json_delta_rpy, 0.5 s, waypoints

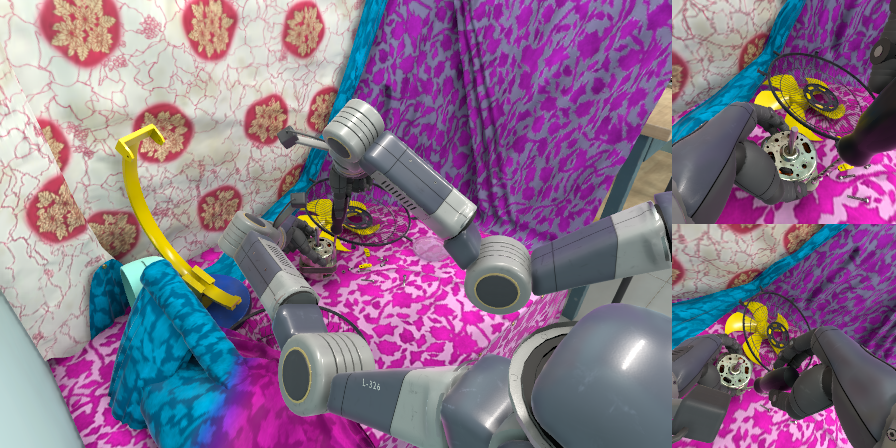R 615 -34 192, 7 7 -99, 65 -76 0, 22, tips 15 27 124, 24 64 125, 6 63 125, -10 43 56, -21 38 54. L 676 -16 59, -28 -58 -77, -91 42 0, 68, tips 16 -5 125, 24 -88 126, 7 -89 125, -10 -42 56, -22 -41 51. Camera 74 441 675, 61 -52 -59, -66 -75 -2

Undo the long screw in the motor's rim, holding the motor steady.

{"right": {"position": {"x": 12.2, "y": 7.8, "z": 0.0}, "rotation": {"roll": -1.6, "pitch": 4.6, "yaw": -13.2}, "grip": 0.08, "thumb": {"thumb_x": 1.9, "thumb_y": 13.5, "thumb_z": -4.1}, "index": {"index_x": -1.3, "index_y": -7.6, "index_z": -2.2}, "middle": {"middle_x": -0.1, "middle_y": -4.8, "middle_z": -1.8}, "ring": {"ring_x": -0.2, "ring_y": 0.2, "ring_z": -0.6}, "little": {"little_x": 0.8, "little_y": 0.0, "little_z": 0.4}}, "left": {"position": {"x": 0.0, "y": -0.1, "z": 0.4}, "grip": 0.55, "thumb": {"thumb_x": 2.8, "thumb_y": -42.7, "thumb_z": -8.9}, "index": {"index_x": -1.9, "index_y": 21.1, "index_z": -1.6}, "middle": {"middle_x": -0.4, "middle_y": 22.1, "middle_z": -4.4}, "ring": {"ring_x": -0.2, "ring_y": -0.2, "ring_z": -0.2}, "little": {"little_x": 0.4, "little_y": 0.0, "little_z": -0.1}}}
